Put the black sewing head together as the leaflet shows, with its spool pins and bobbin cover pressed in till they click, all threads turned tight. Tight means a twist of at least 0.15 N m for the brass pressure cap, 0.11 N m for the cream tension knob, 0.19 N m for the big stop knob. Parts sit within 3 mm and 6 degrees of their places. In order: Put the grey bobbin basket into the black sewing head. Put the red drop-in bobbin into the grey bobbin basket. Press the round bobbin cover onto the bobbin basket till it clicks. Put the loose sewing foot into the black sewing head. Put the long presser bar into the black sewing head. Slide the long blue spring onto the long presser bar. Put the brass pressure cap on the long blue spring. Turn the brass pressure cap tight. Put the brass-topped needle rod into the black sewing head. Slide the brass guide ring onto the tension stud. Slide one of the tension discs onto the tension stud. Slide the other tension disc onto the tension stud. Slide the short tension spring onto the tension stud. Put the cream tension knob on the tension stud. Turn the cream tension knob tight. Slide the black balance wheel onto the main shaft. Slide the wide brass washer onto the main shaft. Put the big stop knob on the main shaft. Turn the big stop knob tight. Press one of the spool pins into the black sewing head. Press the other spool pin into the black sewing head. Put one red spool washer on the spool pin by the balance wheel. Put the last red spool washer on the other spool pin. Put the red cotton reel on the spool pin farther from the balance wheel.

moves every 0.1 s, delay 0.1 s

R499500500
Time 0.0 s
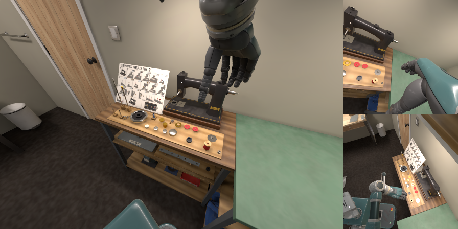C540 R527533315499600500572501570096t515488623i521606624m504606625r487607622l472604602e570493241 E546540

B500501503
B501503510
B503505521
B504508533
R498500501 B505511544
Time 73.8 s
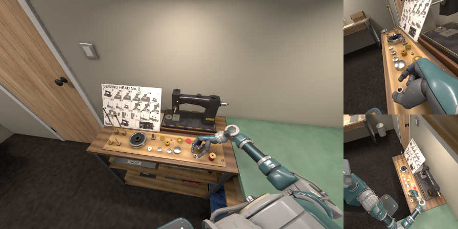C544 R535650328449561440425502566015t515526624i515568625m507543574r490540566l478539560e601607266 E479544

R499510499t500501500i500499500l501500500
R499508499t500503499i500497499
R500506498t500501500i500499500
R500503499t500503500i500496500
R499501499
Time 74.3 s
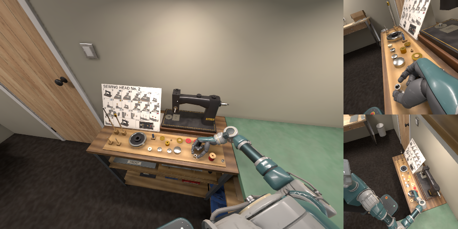C544 R535654328449561439424502565010t516529624i515565625m507543574r490540566l479539560e599609267 E479544

R499500499t499503500i500497500
Rt499503500i500496500
hold
Rt500503500i500496500
Rt500501500i500498500
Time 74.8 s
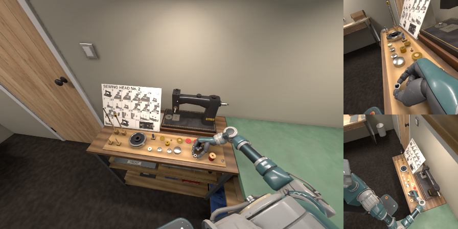C544 R535655328449561439424502565005t515532624i516560626m507543574r490540566l479539560e599609267 E479544

Rt501503499i501496498m500500498r500500498l500500498
Rm500500497r500500497
Rt501506499i501495499m500500497r500500497l500500497
R500496499i500497500m500500497r500500497
R499491499t500501500i500499500m500500497l500501498
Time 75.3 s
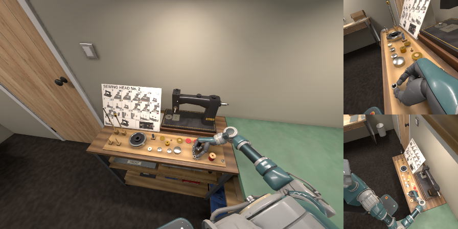C544 R535655328449561439424502565000t516536623i517555624m507543571r490540563l479539557e599609267 E479544

R497481502500502500500t499500501i499501501m499500504r500500504l500500503
R493472507500505499500t499501501i500500501e509488502
R488466514499509499500i500499501e509487504
R490476511499508500500t500504500i501496500
R495490505t500504500i500496500
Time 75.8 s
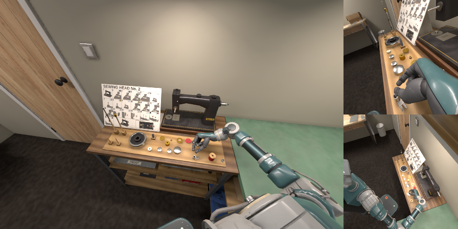C544 R531643333445561443430503571000t515538624i516554625m506543574r490540566l479539559e602604268 E479544

R499499499t500504500i500497500
Rt500502499
Rt500506498i501493498m500500499r500500499l500500499
R500500497500498501500t501503499i501496499
R501501494499495503500t500495500i499506500
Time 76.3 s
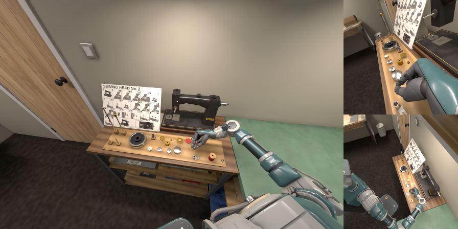C544 R531642333444561444431503572000t515540624i517551626m506543574r490540566l478539559e602605268 E479544

R502503488499490502500t500487500i498517501m500500501l501500501
R504506481501487500500t500486500i498517500r500500501
R503512482502489499500t500490500
R502520488502495498500i500505499
R500518496
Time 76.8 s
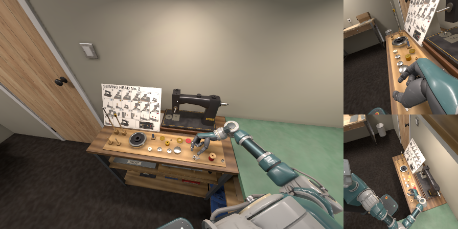C544 R533646326452560436420501560015t515526624i515567626m506544574r490540566l479539560e601606268 E479544

R500509499
hold
R499499498500499500500
R499499498
R499499499500500500500
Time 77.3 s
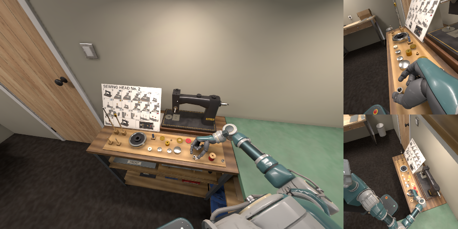C544 R533649326453561436420502560016t515525624i515568626m506544574r490540566l479539560e600607268 E479544

R500500499t500501500i500499500
R500504499t500504499i500496499r500500499
R500509499t500501500i500499500r499500500
R499511499
R499511499
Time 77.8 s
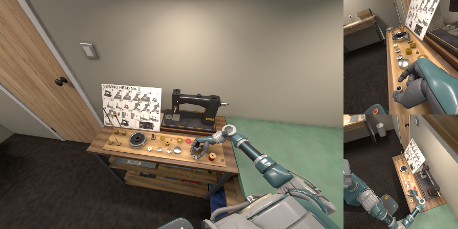C544 R533653326453561436420502560013t515527624i516567625m506543574r490540566l479539560e599608268 E479544

R499507499
R500503499r501500500
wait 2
R499499499t500501500i499499500
R498499498t500505500i500495500
Ri500494500
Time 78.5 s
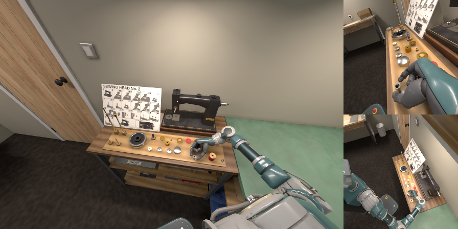C544 R533655326453561436420502560013t515527624i515566626m506543574r490540566l479539560e598609268 E479544

Rt500505500i500494500
Rt500504500i500494500
Rt500504500i501494500
Rt500502500i501496499
Rt500506498i501493497m500500498r500500498l500500498
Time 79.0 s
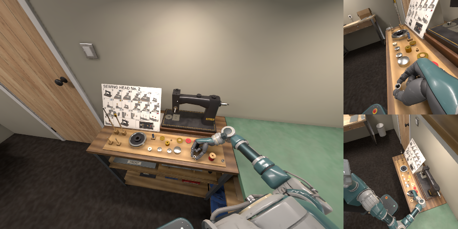C544 R533655326453561436420502560005t515532625i516559627m506543574r490540566l479539560e598609268 E479544

Rt501509497i501491496m501500497r500500497
Ri501492497l501500497
R500498499t501511497i501491498m500500497r500500497
R500496499m500500497r500500497l501500497
R499491499m500500497
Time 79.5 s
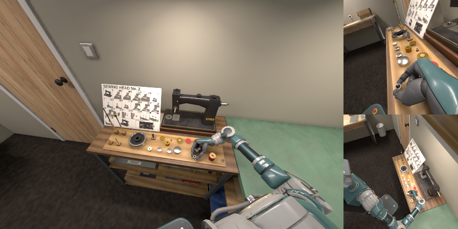C544 R533654326453561436420502560004t515532624i516558626m506544570r491540562l480539556e599609268 E479544

R497483502500502499500t501509498m500500497r499500497l500500498
R494475507499505499500m500500497l500500498
R490471514498510499500m500500497r500501497l500500498
R485470520497514498500
R482470525496517498500m500500497r500501498l500501498
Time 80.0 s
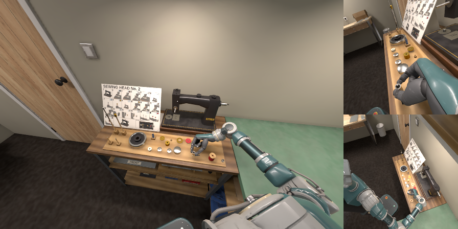C544 R530644331448560439426504567004t515532625i516558626m507544566r490540558l479539553e601605269 E479544

R481472526496519498500e504490509
R482476526497520498500
R484479524497520498500m500501499r499501499l500501499
R485481522497520498500
R486484521498520498500
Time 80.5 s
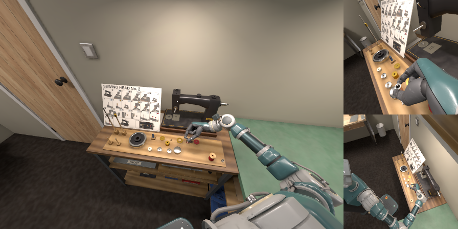C544 R521632345433560455452512587004t515532625i516558626m507545563r490541556l478541551e603600273 E479544

R487488520499520499500r500502499l500501500
R488490519499520499500
R490493517499520499500
R491495516500520499500
R492497514500520499500
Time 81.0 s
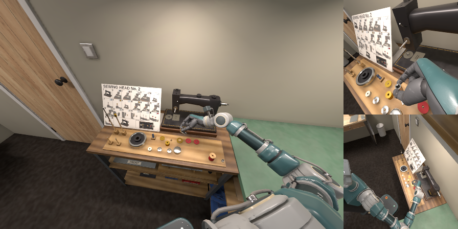C544 R515627356424561480486515598004t515532625i516558626m507545563r490543556l478542551e604597276 E479544

R492499513501520499500
R493501513501520499500
R493503512501520500500
R494504512502520500500
R496505511502520499500
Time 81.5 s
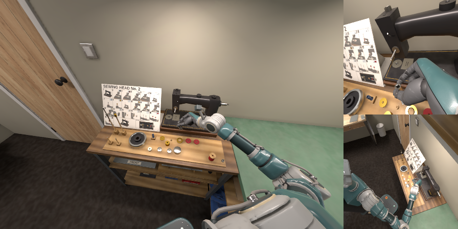C544 R511627365422562508520513597004t515532625i516558626m507545563r490543556l478542551e596609274 E479544

R497507510502520499500
R497508509502520499500
R497511509503520498500
R497511509503520498500
R497512509503520499500
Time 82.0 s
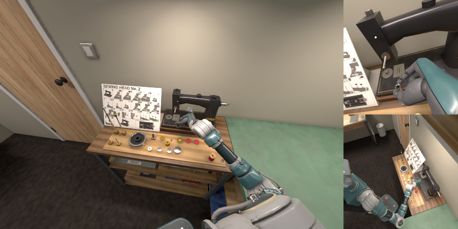C544 R510632371431563536553509585004t515532625i516558626m507545563r490543556l478542551e578626270 E479544

R498512510503520499500
R498512511503519499500
R497512513502518499500e464513501
R496511518502516499500
R497511524502514499500
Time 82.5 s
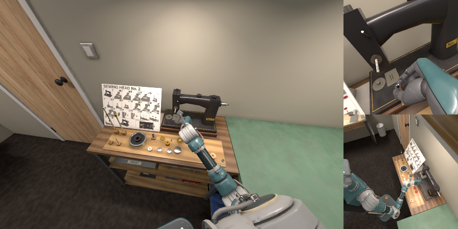C544 R510638379448562559577505563004t515532625i516558626m507545563r490543556l478542551e558634270 E479544

R497508527502509499500
R497505525
R499502515
hold
hold
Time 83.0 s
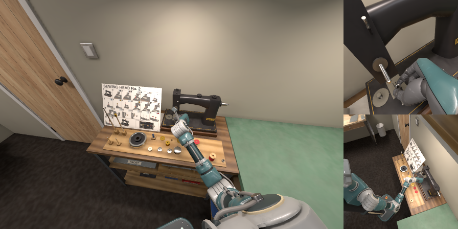C544 R510642390455561565584503555004t515532625i516558626m507545563r490543556l478542551e550634275 E479544

hold
R499500507500501499500
R499502516501502498500
R499502521501502497500e493494517
R500502519501502497500e495493516
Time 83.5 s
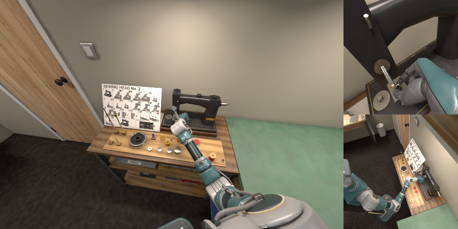C544 R510643394457562566585501553004t515532625i516558626m507545563r490543556l478542551e548633280 E479544

R501501514
R500503508t500508498i501493498
R500502503t500503499i500498499
Rt500499500i500501500
Rt500499500i500501500
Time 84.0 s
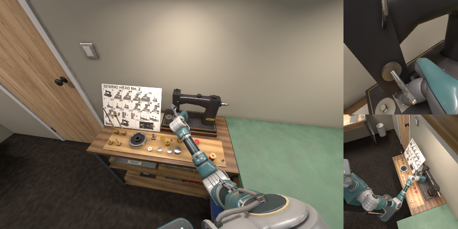C544 R510644400460562567585499552005t515532625i516559626m507545563r490543556l478542551e546631283 E479544

Rt500498500i500502500
Rt500498500i500502500
Rt500495500i499507500m500500502r500499501l500499501
Rt500494500i499508500m500500504r500499502
Rt500497500m500500505r500498506l501498505
Rm500499507r500499504l501499503
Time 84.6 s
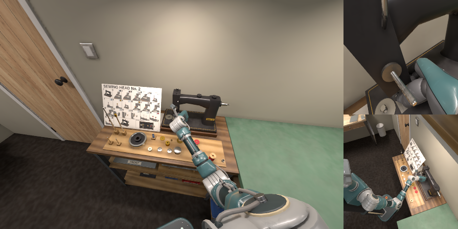C544 R510644400460562567585499552016t515525625i515567626m507545566r490542557l478541552e546631283 E479544

Ri500500499m499500504r500497504l501499505
Rr500498503l501499504
Rm500500502r500499503l500499504
Rm500500502l500500502
Rm500500502r500501502
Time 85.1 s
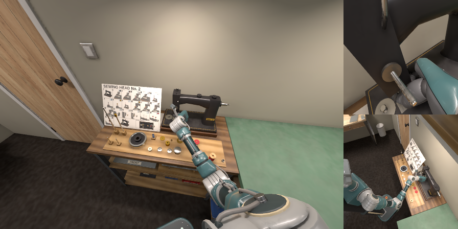C544 R510644400460562567585499552016t515525625i515568625m506544572r490539564l478539559e546631283 E479544

Rm500500502
hold
R500499497r500500501
R504499491
R508498483m500500501
R508498471
R504496461501500500500e514509472
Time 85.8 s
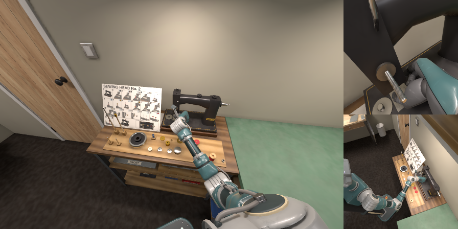C544 R512644396460562567585499552016t515525625i515568625m506544574r490540566l478539559e550633277 E479544

R500496454e514509468
R499495454e512508468
R501494463e509505474
R502493474e507503483
R502495487e504501492
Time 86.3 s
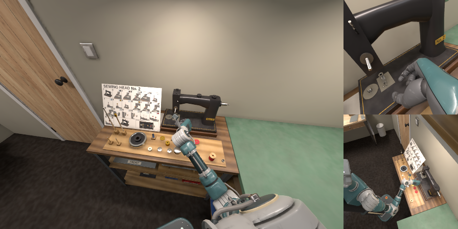C544 R513641376460561568585499552016t515525625i515568625m506544574r490540566l478539559e555637264 E479544

Re502500498
hold
R499499499
hold
hold
Rt500499500i500502501
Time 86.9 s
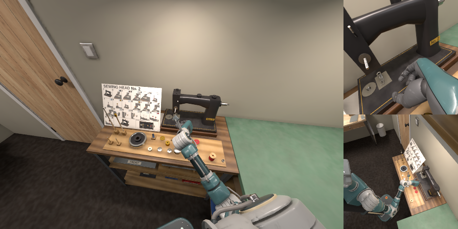C544 R514640374460561568585499552016t515525625i515568625m506544574r490540566l478539559e556637263 E479544

Rt500492501i500511502
Rt499478501i499524501
Rt500469499i500531498
Rt500472497i500525496
Ri501513497
hold
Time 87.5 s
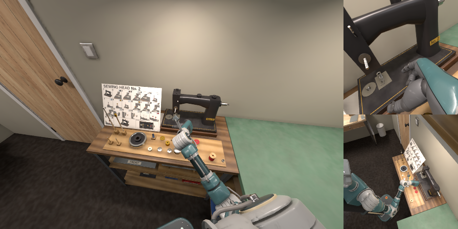C544 R514640374460561568585499552067t515492624i515603624m506544575r490540566l478539559e556637263 E479544

hold
hold
R493496496500497497500t500510502i500489502
R487492492501494494500t501515501i500484500
R479488489502490490500t501515498i500484496
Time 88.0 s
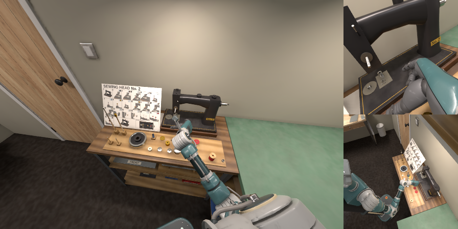C544 R511639372459563566583495555057t515497625i515595625m506544575r490540566l478539559e556636263 E479544

R475486486503487487500t500511493i500488489
R472484485503485486500t500510486i501488484e510495509
R472484485503485486500t500510485i501490488e510494512
R472484485503485486500t501511489i501490494e507494513
R471484484503486486500t501512495i501491499e504495514
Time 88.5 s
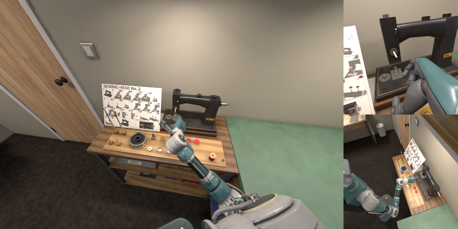C544 R498631366460570559563475573028t516516608i516574608m506544575r490540566l478539559e559634267 E479544

R471484485502485486500t501510499i501489500
R471484486502485486500t501510500i501495500
R471484487503485485500i501496500
R470485487503486485500t500499500
R470485489503486485500t499495499i500495499m500500498r500501499l500500499
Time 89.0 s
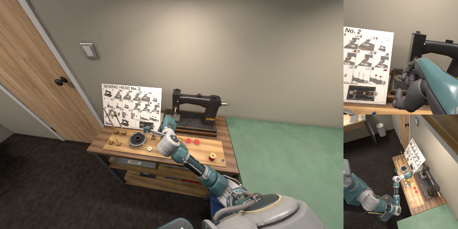C544 R483624359464577552534459584010t517529607i518564608m506544575r490540566l478539559e558632276 E479544

R469484490502486486500t500499500i500499500m500499500r500501500l501500500e491491525
R469484492502486485500t500500499e489489528
R469484494502486485500t500503499i500498499m500500499r500500499
R468485495503487485500t501502500i500501500m500501500r500500501
R468485495503487484500t500501500i500500499r500500501
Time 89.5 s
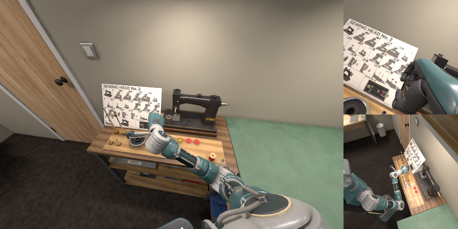C544 R468617356473584548501451587010t517528606i518562607m507544573r490540565l479539559e551627289 E479544

R467485497502487484500t501502500i500502500m500500501
R467484499502488484500t500502500
R467484500503488484500
R467485501503488483500e474478527
R466485502502488483500e473476527
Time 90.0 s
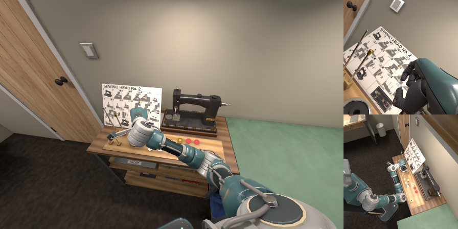C544 R452609356488587547467452581008t518530606i518564607m507544574r490540566l479539559e538619303 E479544

R465485504502489484500e470475524
R465486505503489484500
R465486507503489483500
R465486508503490483500
R465485509503490483500
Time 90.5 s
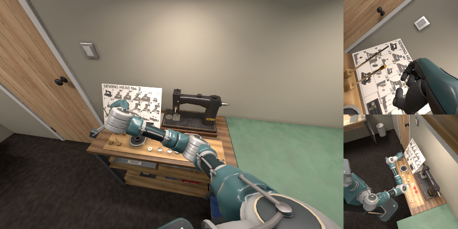C544 R435602360506586550439463571008t517530606i518564607m507544574r490540566l479539559e522605313 E479544

R464486510504490483500
R464487511504490483500
R465489512503490483500
R465490512503491483500e468460506
R466493512504491483500e471454506
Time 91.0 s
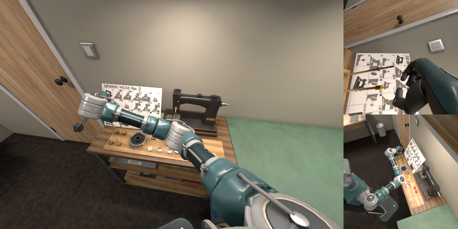C544 R418596366523579557420482557008t517530606i518564607m507544574r490540566l479539559e504588317 E479544

R468497511504491484500e473454503
R475506509503493488500e478466499
R482512506502495492500e484481496
R491511503501497496500e491492497
hold
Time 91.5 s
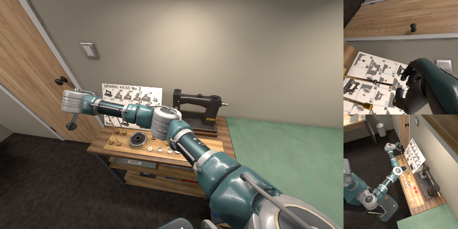C544 R407599371531571563412497547008t517530606i518564607m507544574r490541566l479539559e495573317 E479544

hold
hold
hold
hold
R502505498499500500500t500501500i500499500
R503510497t500503499i500497499m500500498r500500498l500500499e503500502
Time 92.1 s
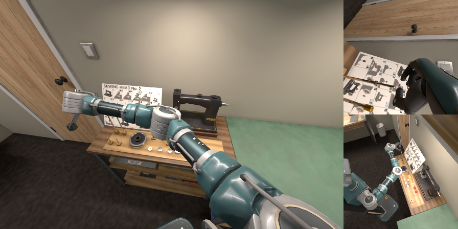C544 R407599371531571563412497547008t517531606i518564607m507544574r490540566l479539559e495573317 E479544

R503511498t500501500i500499500m499500500r500500499l500500501e503499502
R502508499t500503499i500498499m500500499r500500498l500500499e502497502
R501506499t500503501i500496501m500500501r500500501l500500501e501497501
R501504499e500497501
Rt500503501i500496501e499496501
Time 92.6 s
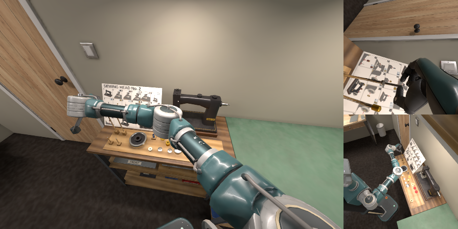C544 R408604371531572563412497547002t518535606i518559608m506543574r490540566l479539560e496572318 E479544

Ri501495500
Rt500502500i501495500
Rt500502500i501495500
Rt500502500i500496500
Rt500503500
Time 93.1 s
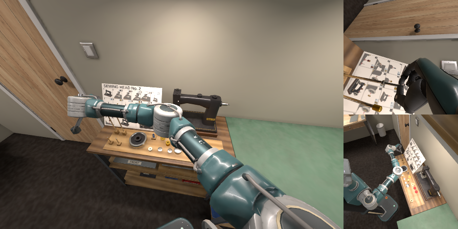C544 R408604371531572563412497547000t518537607i519553609m506544574r490540566l479539560e497571318 E479544

Rt500501498i500498498r500500499l500500499
Rt501504497i501496497m500500497r500500497l500500497
hold
R500499498i501495497m500500497r500500497l501500497
Rm500500497r500500497
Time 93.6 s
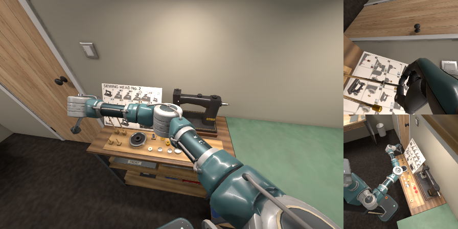C544 R408604371531572562412497547000t518537607i519553608m506544571r490540563l479539557e497571318 E479544

Rm500500497l501501498
Rm500500497r500500497l500500498
R500498499
R500495499m500500497r500501498l500500498e499492501
R500492499e499487502
